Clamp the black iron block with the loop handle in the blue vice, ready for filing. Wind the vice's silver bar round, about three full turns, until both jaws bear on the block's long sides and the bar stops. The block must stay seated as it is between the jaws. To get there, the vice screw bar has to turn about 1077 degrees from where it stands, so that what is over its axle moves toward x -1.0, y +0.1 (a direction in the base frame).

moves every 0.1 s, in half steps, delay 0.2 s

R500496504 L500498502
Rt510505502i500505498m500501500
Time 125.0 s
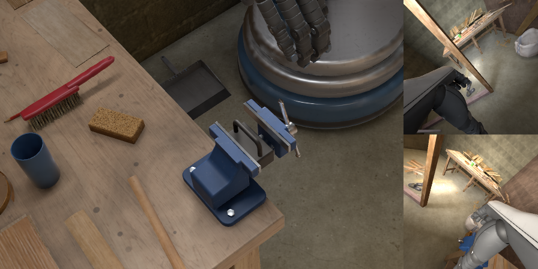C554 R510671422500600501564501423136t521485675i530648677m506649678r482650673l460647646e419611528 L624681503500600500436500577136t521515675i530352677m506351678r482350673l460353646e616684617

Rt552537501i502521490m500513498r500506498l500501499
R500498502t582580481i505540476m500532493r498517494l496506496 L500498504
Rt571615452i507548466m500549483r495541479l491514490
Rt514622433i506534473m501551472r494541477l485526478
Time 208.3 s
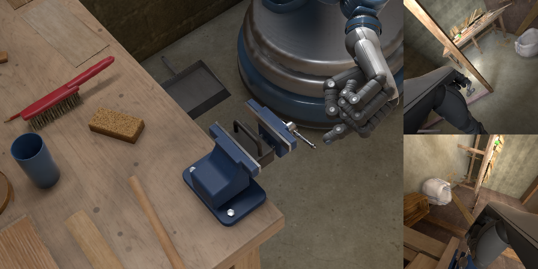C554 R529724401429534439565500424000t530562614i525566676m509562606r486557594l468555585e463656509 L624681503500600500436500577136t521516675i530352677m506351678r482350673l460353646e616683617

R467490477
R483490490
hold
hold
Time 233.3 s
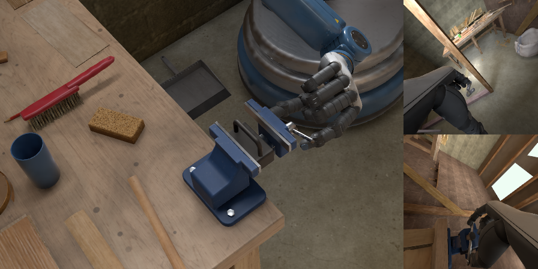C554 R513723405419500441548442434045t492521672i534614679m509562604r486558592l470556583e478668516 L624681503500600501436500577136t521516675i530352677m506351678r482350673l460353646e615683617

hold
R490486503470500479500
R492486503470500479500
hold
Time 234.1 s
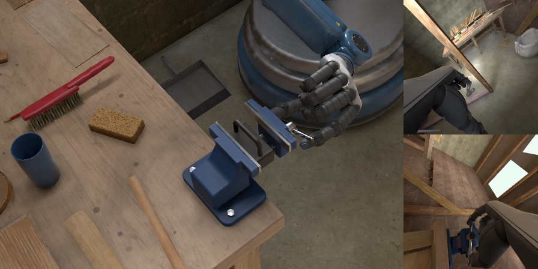C554 R513723405419500441546437437044t491522672i536614679m509562604r486558592l470556583e481669516 L624681503500600501436500577136t521516675i530352677m506351678r482350673l460353646e615683617

hold
hold
hold
hold
hold
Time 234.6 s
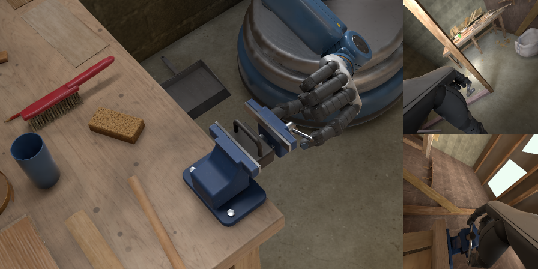C554 R513723405419500441546436438045t492522672i536614679m509562604r486558592l470556583e481669516 L624681503500600501436500577136t521516675i530352677m506351678r482350673l460353646e615683617

hold
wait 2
R490488505478500484500
hold
hold
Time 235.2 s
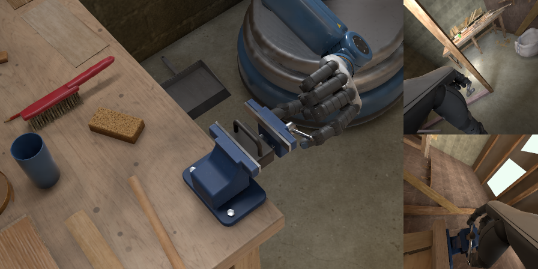C554 R513723405419500441545436438045t492522672i536614679m509562604r486558592l470556583e481669516 L624681503500600501436500577136t521516675i530352677m506351678r482350673l460353646e615683617

hold
hold
hold
hold
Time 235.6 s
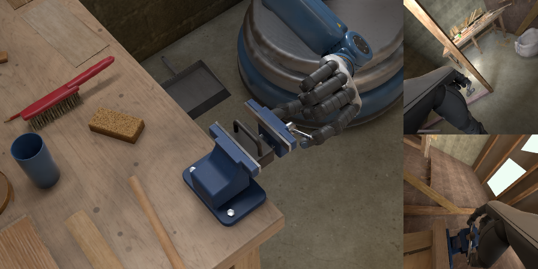C554 R513723405419500441545435438045t493522672i535614679m509562604r486558592l470556583e481669516 L624681503500600501436500577136t521516675i530352677m506351678r482350673l460353646e615683617

hold
hold
hold
hold
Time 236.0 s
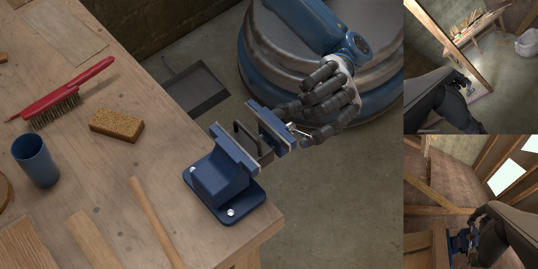C554 R513723405419500441545435438045t493522672i535615679m509562604r486558592l470556583e481669516 L624681503500600501436500577136t521516675i530352677m506351678r482350673l460353646e615683617

hold
hold
hold
hold
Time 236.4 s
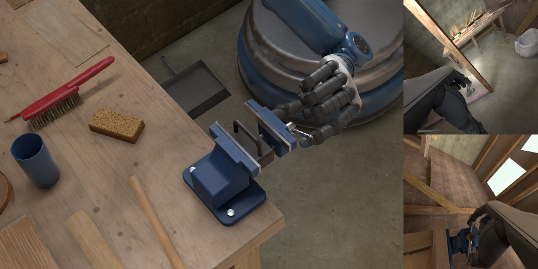C554 R513723405419500441545435438046t494521672i534615679m509562604r486558592l470556583e481669516 L624681503500600501436500577136t521516675i530352677m506351678r482350673l460353646e615683617

hold
hold
hold
hold
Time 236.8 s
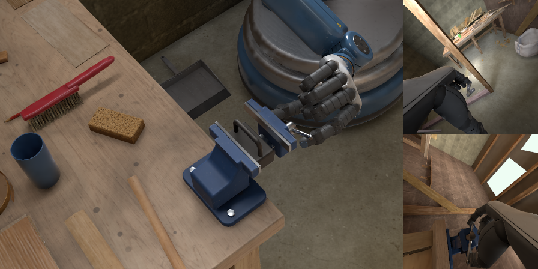C554 R513723405419500441545435438046t494521673i534615679m509562604r486558592l470556583e481669516 L624681503500600501436500577136t521516675i530352677m506351678r482350673l460353646e615683617

hold
hold
R490488505478500484500
R490488505476500484500
R490488505476498484500
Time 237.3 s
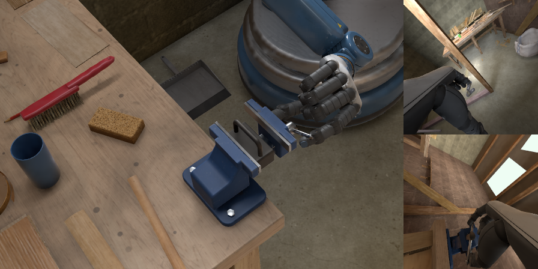C554 R513723405419500441544435439046t495521673i534615679m509562604r486558592l470556583e482669516 L624681503500600501436500577136t521516675i530352677m506351678r482350673l460353646e615683617

R490486505476498484500
R490486505474500485500
R488486505474500485500
R488486505474498483500
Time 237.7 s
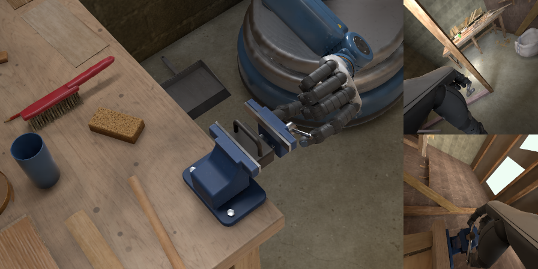C554 R513723405419500441544433440046t494521673i534615679m509562604r486558592l470556583e482669516 L624681503500600501436500577136t521516675i530352677m506351678r482350673l460353646e615683617

R488486505474498483500
R489486507472500483500
R489484507472500483500
R489484507472498483500
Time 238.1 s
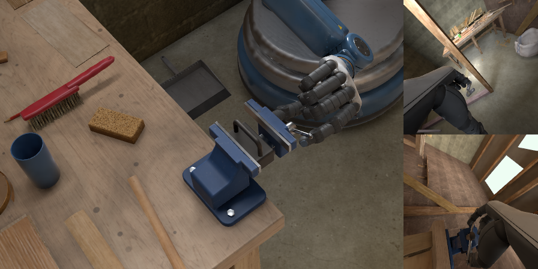C554 R513723405419500441543432441046t494521673i534615679m509562604r486558592l470556583e483669516 L624681503500600501436500577136t521516675i530352677m506351678r482350673l460353646e615683617

R489484507472498483500
R489484507472498483500
R487484505472498483500
R487484505472498483500
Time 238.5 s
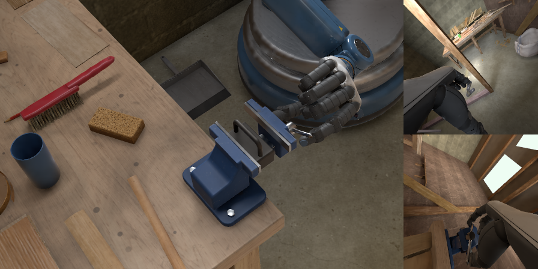C554 R513723405419500441542430442046t494521673i535615679m509562604r486558592l470556583e483670516 L624681503500600501436500577136t521516675i530352677m506351678r482350673l460353646e615683617

R487484505470498483500
R487484505470498483500
R487484507470498483500
R485484508472496483500
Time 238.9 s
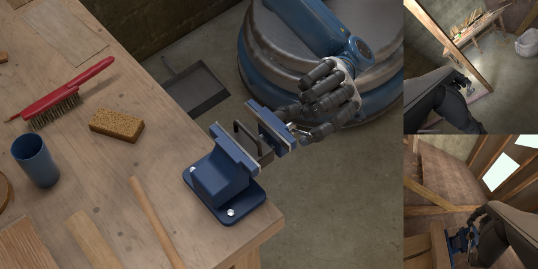C554 R513723405419500441541428444045t494522673i537615679m509562604r486558592l470556583e484670516 L624681503500600501436500577136t521516675i530352677m506351678r482350673l460353646e615683617

R485484508472496483500
hold
R487484505470498485500
hold
